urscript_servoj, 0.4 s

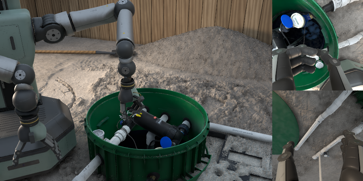R joints 103 -12 -121 66 -65 25 80, 550 84 355, 0 0 -100, 0 100 0, 126, tips 0 -75 145, 23 74 147, 0 74 147, -23 74 147. L joints -19 103 -2 114 -63 2 -136, 384 485 344, 5 0 -100, 30 -95 1, 0, tips 0 0 145, 23 -11 108, 0 -12 108, -23 -11 108. Torso joints 176. Camera 1444 148 1007, -85 30 -43, 34 94 -2
servoj([1.7989, -0.2162, -2.1065, 1.1501, -1.1269, 0.4327, 1.4042]) # right
rq_move(0) # right
set_thumb([0.000, -0.075, 0.145]) # right
set_index([0.023, 0.074, 0.147]) # right
set_middle([0.000, 0.074, 0.147]) # right
set_ring([-0.023, 0.074, 0.147]) # right
servoj([-0.3229, 1.7956, -0.0399, 1.9913, -1.0978, 0.0401, -2.3711]) # left
rq_move(255) # left
set_thumb([0.000, 0.000, 0.145]) # left
set_index([0.023, -0.011, 0.108]) # left
set_middle([0.000, -0.012, 0.108]) # left
set_ring([-0.023, -0.011, 0.108]) # left
set_torso([0.176])

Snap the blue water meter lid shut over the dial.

servoj([1.7987, -0.2170, -2.1070, 1.1488, -1.1271, 0.4335, 1.4036]) # right
servoj([-0.0495, 1.7641, -0.3468, 1.8657, -1.0524, 0.0400, -2.2532]) # left
set_index([0.023, -0.011, 0.109]) # left
set_middle([0.000, -0.012, 0.109]) # left
